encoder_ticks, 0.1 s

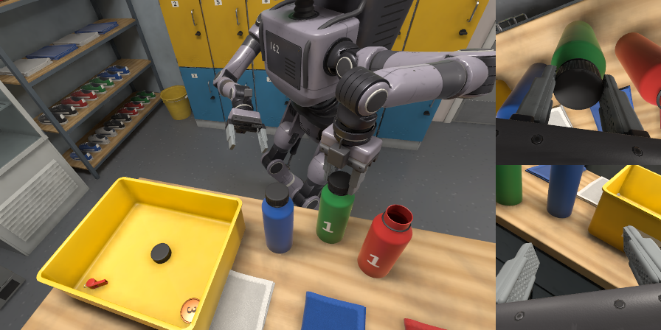R joints 55 -1 -71 94 -149 39 -3, 417 233 133, 35 89 -29, 88 -21 42, 94. L joints 10 106 2 95 -73 100 -159, 340 529 212, 1 0 -100, -27 96 0, 48. Torso joints 347. Camera 643 783 645, -26 -66 -71, -88 46 -11
2671,2031,1243,3122,349,2488,2017,94,2160,3256,2072,3127,1220,3186,237,48,347

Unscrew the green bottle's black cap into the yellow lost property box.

2671,2031,1243,3122,349,2488,2017,94,2155,3262,2079,3123,1225,3189,235,38,347
